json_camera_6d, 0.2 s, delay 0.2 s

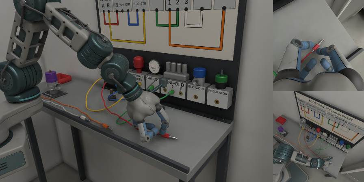R 82 133 753, 55 75 37, -39 62 -68, 34, tips 0 -32 158, 2 0 152, 0 20 124, -21 0 124. Base. Camera 431, -5 -93 -36
{"arm": {"position": [0.082, 0.133, 0.753], "rotation": [0.743, -0.229, -0.628, -0.387, 0.619, -0.683], "gripper": 0.034, "thumb": [0.000, -0.032, 0.158], "index": [0.002, 0.000, 0.152], "middle": [0.000, 0.020, 0.124], "ring": [-0.021, 0.000, 0.124]}, "base": [0.000, 0.000, 0.000]}

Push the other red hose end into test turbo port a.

{"arm": {"position": [0.087, 0.151, 0.759], "rotation": [0.739, -0.226, -0.634, -0.394, 0.618, -0.680], "gripper": 0.034, "thumb": [0.000, -0.033, 0.157], "index": [0.002, 0.000, 0.152], "middle": [0.000, 0.021, 0.125], "ring": [-0.020, 0.000, 0.124]}, "base": [0.000, 0.000, 0.000]}
